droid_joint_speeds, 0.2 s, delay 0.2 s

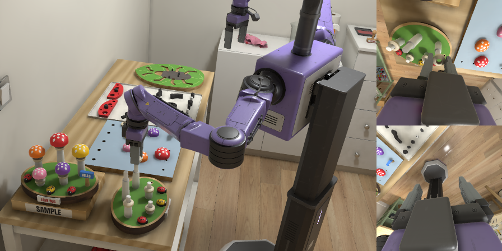R joints 149 43 58 115 99 103 -154, 396 -150 359, 0 0 -100, 0 -100 0, 94. L joints 99 113 79 122 -60 -109 73, 322 500 152, 1 0 -100, 49 -87 0, 31. Torso joints 820. Camera -463 1342 983, 49 -70 -52, -79 -61 8

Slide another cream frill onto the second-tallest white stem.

[0.00, 0.00, 0.00, 0.00, 0.00, 0.00, 0.00, 0.00, 0.00, -0.01, 0.00, -0.01, 0.00, 0.00, -0.01, 1.00, 0.000]
